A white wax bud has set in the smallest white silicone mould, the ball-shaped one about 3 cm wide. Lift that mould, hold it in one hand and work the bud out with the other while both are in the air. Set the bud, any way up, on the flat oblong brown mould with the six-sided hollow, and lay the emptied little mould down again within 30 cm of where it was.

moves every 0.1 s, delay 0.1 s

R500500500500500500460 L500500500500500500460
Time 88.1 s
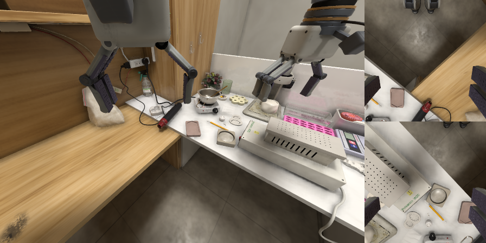C538 R566536324500600500401500488120e528479267 L485526298500600501401500488120e427487268

R499503505500506501460 L503502503502502499460
R497507512500514502460 L508506508505506497460
R496512521499525504500 L514511514509511495500
R495516529499533505460 L518514519512514493500
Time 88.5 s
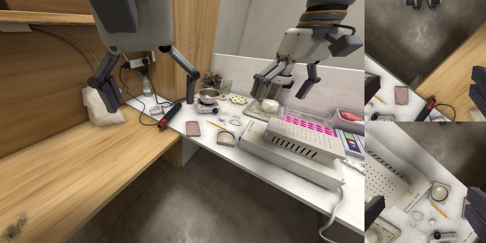C538 R565538328497600500400497506087e529481272 L488529300503600506400504495120e427488269

R494518533500537506460 L520515521514516491500
R493519534500539506466 L521515522515517490460
R493519534500539506500e509521524 L521515521515517490460e490516509
R493519534500539506500e509522523 L521516521515517491467
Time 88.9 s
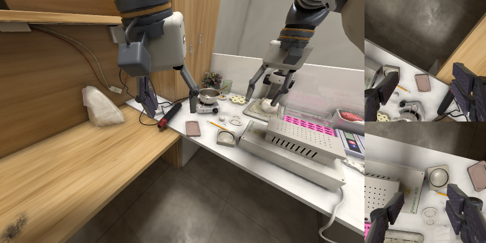C538 R562545341490599501417491555046e534489282 L496535309518596523403514520064e424493272

R493519534500539507500e509521520 L521516522514516491500
R493519534501540507500 L521516522514516491500
R494519534501540506500 L522515521515517491500
R494519534500539506500 L521516521515517491500
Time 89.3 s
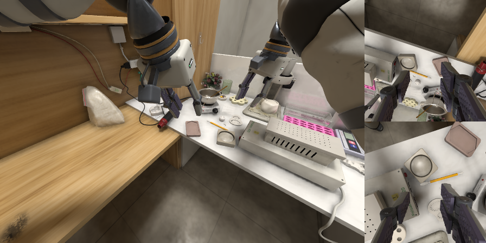C538 R559553354484598507458486590046e538498290 L505541317535587534412518544046e422500276

R494518534500539506500 L521515521515517490500
R493519535501540507500 L521515521514517490500e492529511
R493521534501540506500 L521515521514517491500e495530512
R494523532501539506500 L521515521515516491500
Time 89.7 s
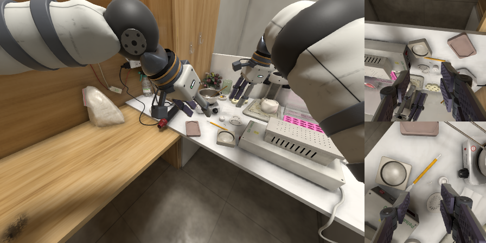C538 R557561368483597516512486598046e542506296 L513547326553575539427517566046e420510280

R495526530500539506500 L521516521515516491500
R496526528501540507500 L521515520515517490500
R496530524501540507500 L521516521515517491500
R497534520501539506500 L521516521515517491500
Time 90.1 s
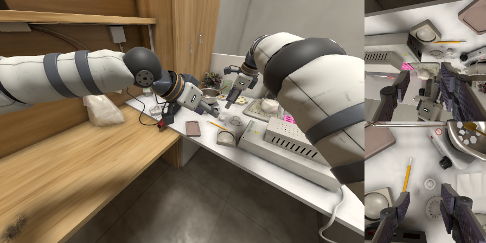C538 R555571378485596523561490578046e545516299 L522553334570560538446510584046e420522283

R498535515501529504500 L519514519513515492500
R499536509501515502500 L515511515511512493500
R500527504501505501500 L509507510507507495500
L504503504504503497500
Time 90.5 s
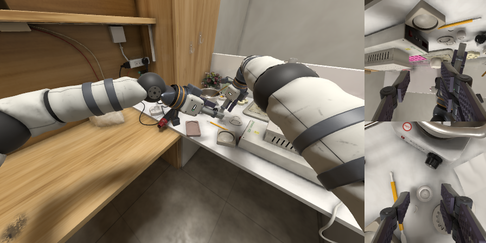C538 R554585382488596527580493559046e544523301 L528558340581548533462501592046e423533286

R500502500 L501500501
hold
hold
R500510501
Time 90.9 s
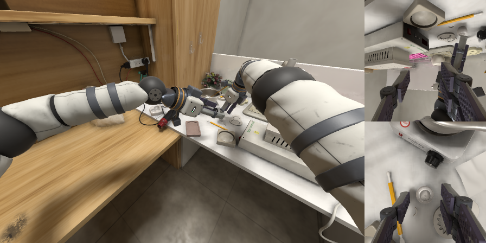C538 R554585382488595528580493559046e544523301 L528558340582547533462500593046e423534286

R501519501e500514502
R501523500
R501519501
R500512500
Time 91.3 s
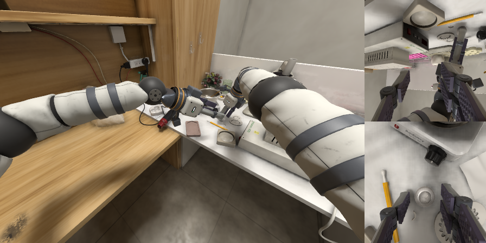C538 R554593382488595527580493559046e544528302 L528558340582547533462500593046e423534286

hold
R500500500 L500500500
hold
hold
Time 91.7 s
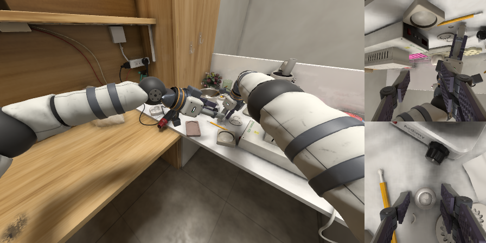C538 R555594382488595528580493559046e544529302 L528558340582547533462500593046e423534286

R500500500500500500480
hold
R500500500
hold
hold
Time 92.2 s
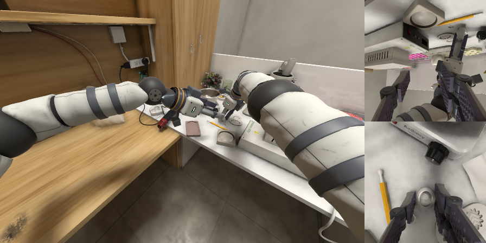C538 R555594382488595528580493559028e544529302 L528558340582547533462500593046e423534286

hold
R500493500
R500481500499501501500 L500499500
R499465497497502505500 L500498500
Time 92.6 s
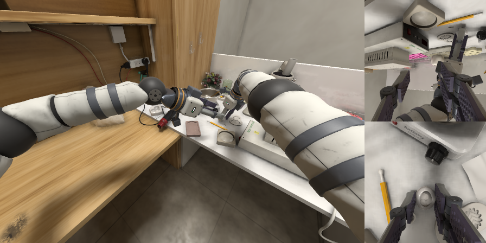C538 R554591382488595527580494559028e544527302 L528558340582547533462500593046e423534286

R497453491494505510500 L500497499
R494450481492507514500 L501497500
R490453471492507515500 L500497500
R487461460491507515500e479461485 L500497500e501503501
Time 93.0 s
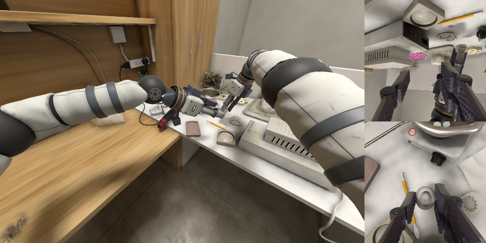C538 R553573376474594521585511552028e546516300 L528557340582547533462500593046e423534286

R484469452491507515500 L500497500
R483477448490507515500 L500498500
R483479447490507515500 L500497500500500500500
R485482451491506514500e484475481 L500497500
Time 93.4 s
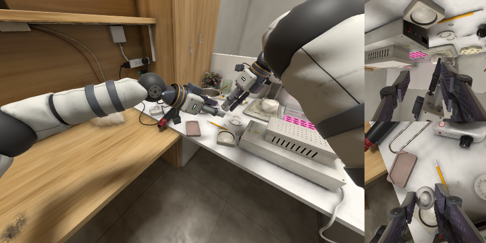C538 R546562356457589515585534541028e536500291 L528555340582547533463500593046e424534286

R487485460492505512500e490480484
R491491473494503508500e496486489
R495496487e501492495 L500500500
hold
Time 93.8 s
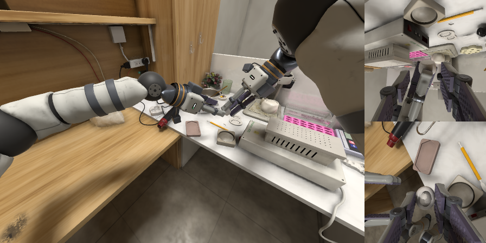C538 R543558345447584511582546534028e533494286 L528555340582547533463500593046e424534286

hold
hold
R500500499499500500500
hold
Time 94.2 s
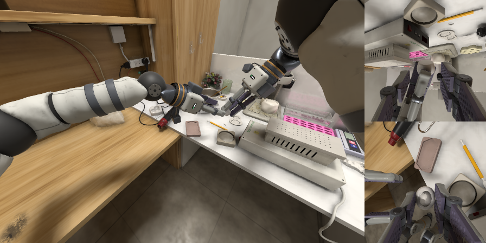C538 R543558345447584510582547533028e533494286 L528555340582547533462500593046e424534286

R500500500 L504502502
L511506504
L516510506
L518511507
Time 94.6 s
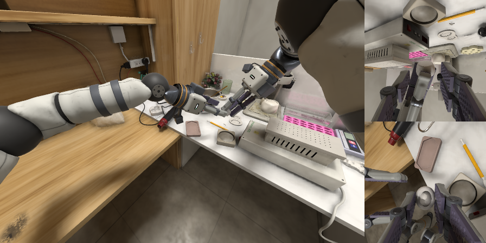C538 R543558345448585510582547533028e533494286 L532557341582547533463500593046e427535287

R500500500 L516510507
L513508505
L508505503
L504502502
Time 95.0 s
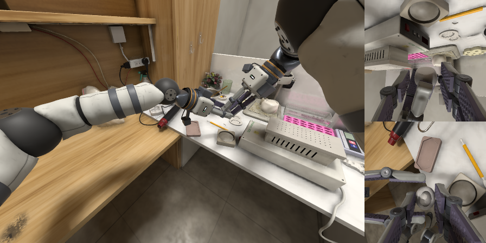C538 R543558345448585510582547533028e533494286 L537560343582547533463500593046e433536288

hold
hold
hold
L500500500500500500476
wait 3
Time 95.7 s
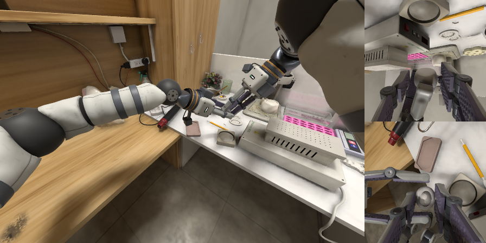C538 R543558345447585510582547533028e533494286 L538560344582547533463500593046e434536288

hold
hold
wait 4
R500500500500500500508
hold
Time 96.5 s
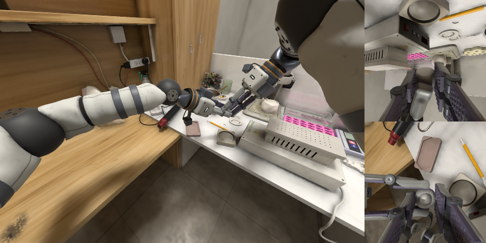C538 R543558344448585510582547533028e533494286 L538560344582547533462500593027e434536288

hold
hold
hold
hold
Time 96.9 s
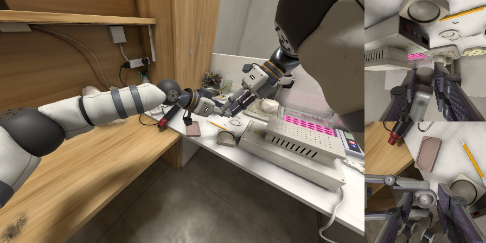C538 R543558345448585510582547533036e533494286 L538560344582547533463500593026e434536288

R500499501498499499500
R501496502494496498500
R502495503490494496500e516505509
R503494503488493495500e520507511
R503494503488493495500
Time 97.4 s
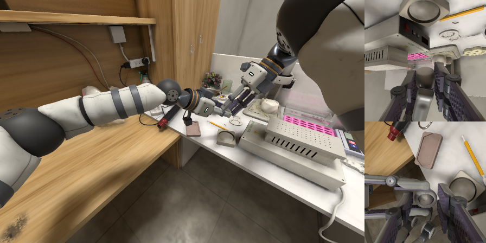C538 R543556345451587499582547533036e538496289 L538560344582547533463500593026e434536288

R502494503489493496500
R502496503491495497500
hold
hold
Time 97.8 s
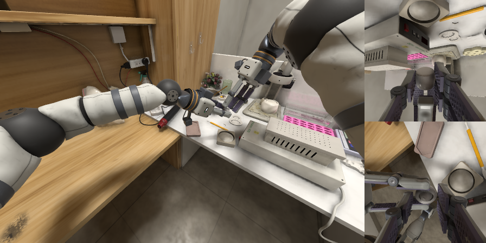C538 R544554347457588482582547533036e544502294 L538561344582547533462500593026e434536288

hold
R500500500
hold
hold
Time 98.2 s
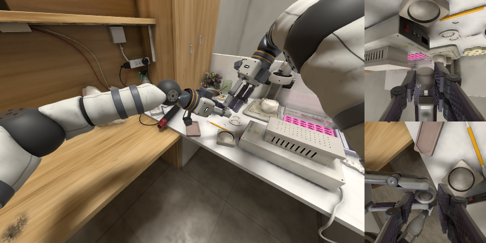C538 R544554347456588482582547533036e544502294 L538560344582547533463500593026e434536289

hold
R500500500500500500485
hold
hold
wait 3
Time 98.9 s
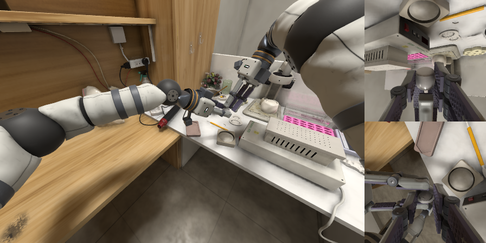C538 R544554347456588482582547533021e544502294 L538560344582547533463500593026e434536289

R499502499
R496507498
R494511498e496498498
R494513497e497497498
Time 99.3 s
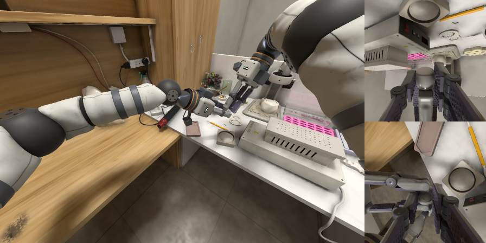C538 R543556346456588482582547533021e543501294 L538561344582548533463500593026e434536289

R495511498
hold
hold
hold
R497505498499500500490
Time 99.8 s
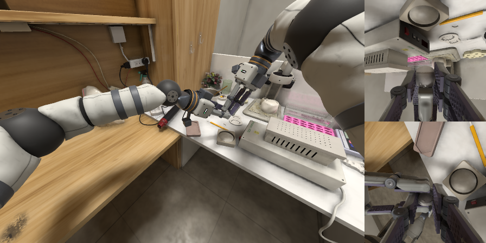C538 R542558346456588483582547533022e543501293 L537562344581549533462500593026e433536288

R497505498499500500490
R497505499500500500490
hold
R497505499499500500490
R497505498499500500500
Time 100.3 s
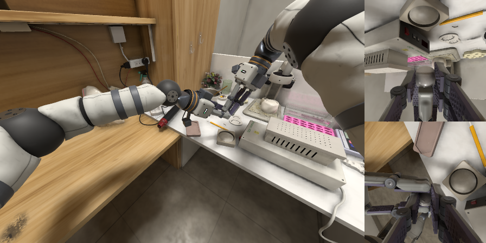C538 R542558346456588483582547533016e543500293 L537562343581549533463500593026e433536288

hold
R497505499500500500493
R497505499
hold
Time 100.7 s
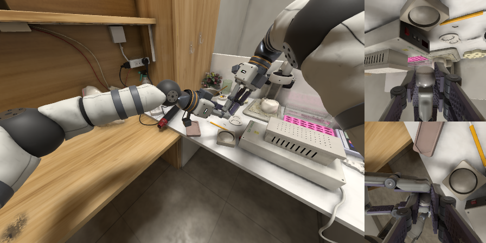C538 R542558346457589483582547533016e543500293 L537562343581549533463500593026e433536288

hold
Re502498500
Re511492498
Re518488496
Re522488496
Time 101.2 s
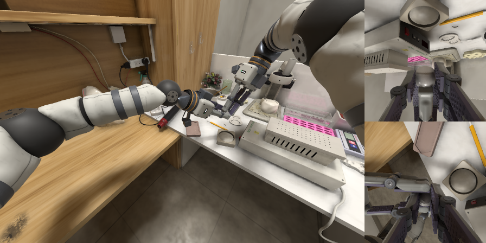C538 R542558346457588483582547533016e547498292 L537562343581549532463500593026e433536288

Re523489495
Re525492496
R497505498499500500500e527495497
Re528497496
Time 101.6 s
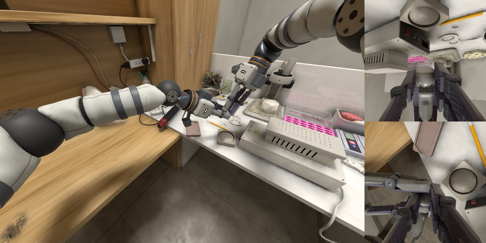C538 R542558346457588483582547533016e557494290 L537562343581549532463500593026e433536288

Re527500498
Re527503499
R499502499e522504499
R501497500e514504500
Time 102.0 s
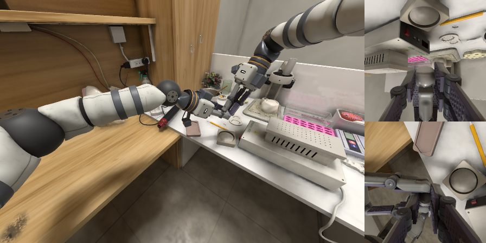C538 R542558346457589483582547533016e567495289 L537562343581549533463500593026e433536288

R504493501
R506488502
R508484503500500500500
R510480504
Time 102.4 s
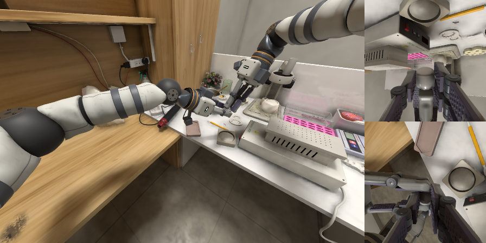C538 R544553346457588482582547533015e569495289 L538559344582546533463500593025e434536288

R507482505501498499500 L493503498
R496494505504493497500 L479501494500499500500
R483508506507487494500 L461500493500494502500e463493490
R473517508510483492500 L445501499500485504500e456483486
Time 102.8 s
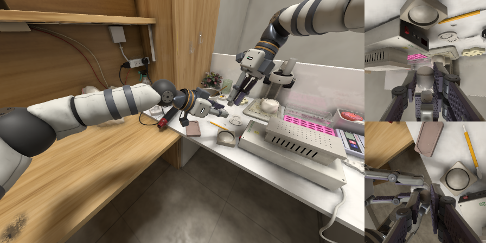C538 R543550348461591483580542542015e566496291 L530560342581547536460500592024e426535287

R468521509512480490500 L437502509500476506500e459480484
R467523509513479490500 L436504521500472507500e469487486
R466521510514478490500 L438503532500471508500e480493490
R466522511514478490500 L439504538500471508500e489495494
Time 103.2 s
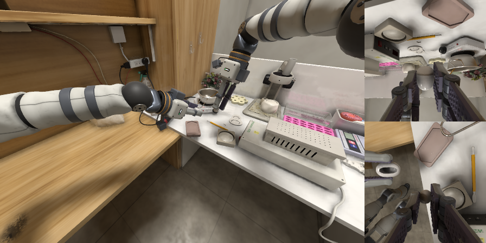C538 R531559352478597490569523569015e554496292 L506561349560553560431494573024e413530281

R467524510514478490500 L440504541500470508500e496497498
R469525510514478490500 L440502542501470507500
R472528508514478490500 L445503538500472507500
R476532508514478490500e479502497 L454503532500476506500
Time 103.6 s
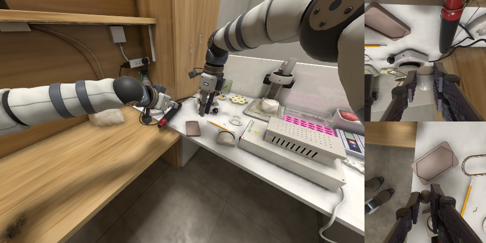C538 R518569356493600503546500589015e542497291 L483562364528557577410487542024e412528281

R483533506512481492500 L467501522501483505500
R490532503508488495500 L483501512501491503500
R495525501504495498500 L494500504
R499514500
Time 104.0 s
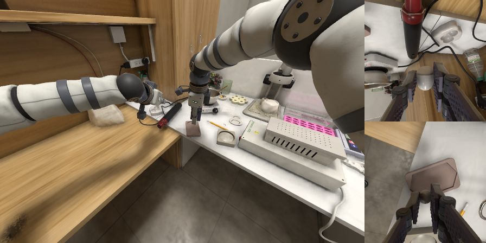C538 R513581357500599514528486595015e537500291 L474563370513557581405483528024e414528282

hold
hold
hold
R499510500
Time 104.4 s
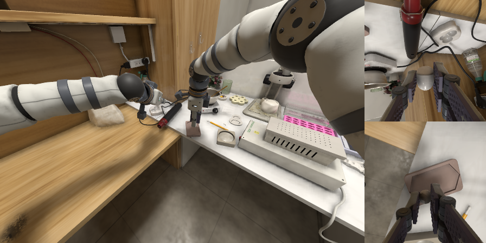C538 R513582357500599515528486595015e537500291 L474563370513557581405483527024e414527282

R499519500
R498524500
R498520500
R499512499
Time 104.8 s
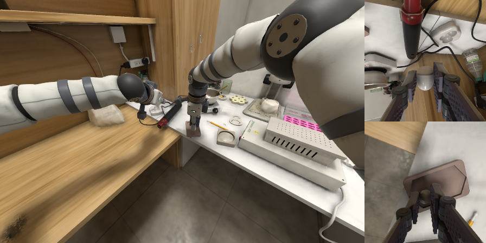C538 R513590357500599514529486595015e536504293 L474563370513557581405483527024e414527282

R500504500
R500503500
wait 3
R500503500500499500515
hold
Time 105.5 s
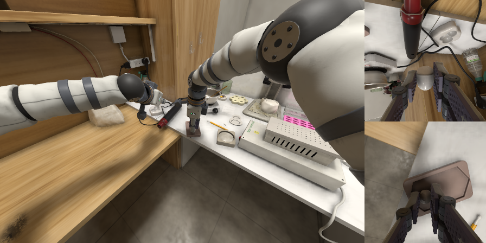C538 R513591357500599515528486595015e536504293 L474563370513557581405483527024e414528282

hold
hold
hold
hold
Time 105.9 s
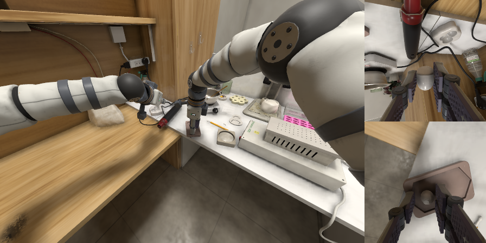C538 R513592357500599515528486595030e536504293 L474563370513557581405483527024e414527282

R500496500
R500483500
R500467500499499500500
R500450500498494499500
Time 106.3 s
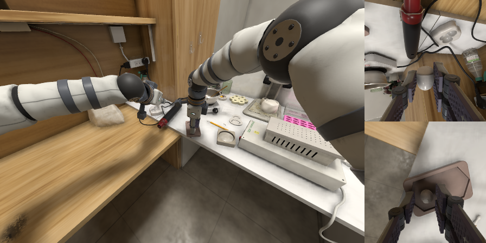C538 R513587357500599515528486595030e536501291 L474563370513557581405483527024e414527282

R502442499496488499500 L503502501
R509438495495485499500 L513509506
R520444489495484499500e522479491 L527517510
R536457481495484498500e531473487 L541525515
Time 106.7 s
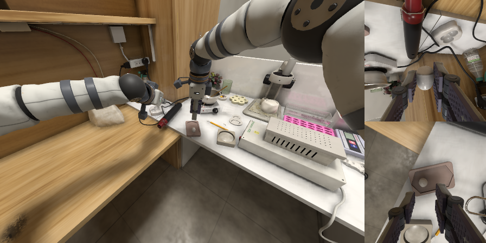C538 R515565356499599510513490599030e542493288 L477565372513558581405483527024e419529284

R548472474494484498500 L549531519e551522516
R555483470494484498500 L551536522e558526513
R555491469494485499500 L546540522e560528508
R547494473495487499500 L535542522e556528502
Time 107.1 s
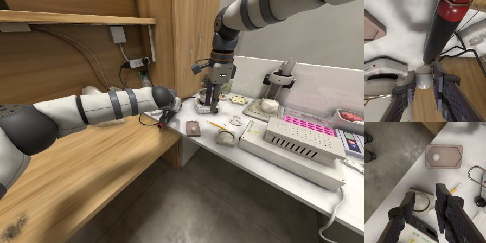C538 R533554346499600504491496599030e557482280 L495578380513558580405483527024e441538289

R536497480496490499500 L523542519e549528497
R520499489 L511534515e536523495
L504523510
R501501499499499499500 L501512505
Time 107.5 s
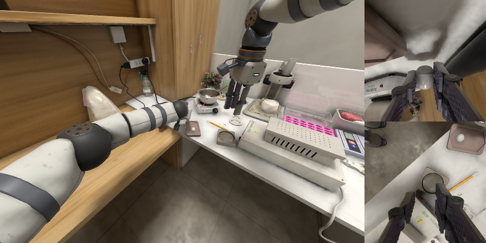C538 R545553339499600501480499598030e565480276 L503592387513558580405483527024e456547288

hold
hold
L500500500500500500519
hold
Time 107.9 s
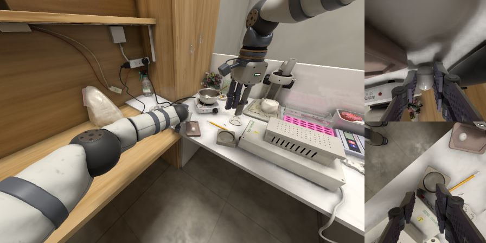C538 R545553339500600500479500598030e565480277 L504594388513558581405483527024e457548288

hold
hold
hold
hold
hold
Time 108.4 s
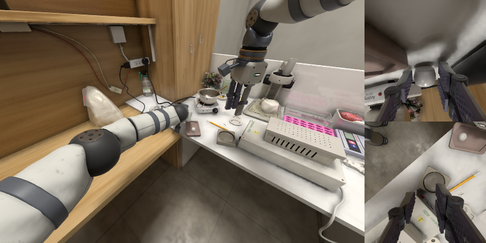C538 R545553339500600500479500598030e565480277 L504594388513558581405483527043e457548288

L500495497
L499486491
L497474485
L496464482
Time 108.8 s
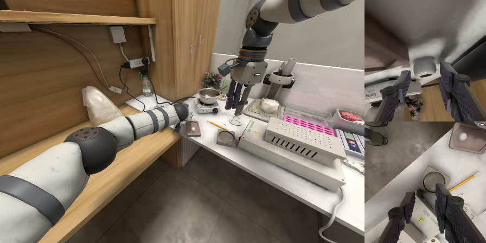C538 R545553339500600500479500598030e565480277 L503591385513557581405483527043e451544289

L497458482e474475503
L498455483e479475501
L498460485e485478500
L498466489e489480499
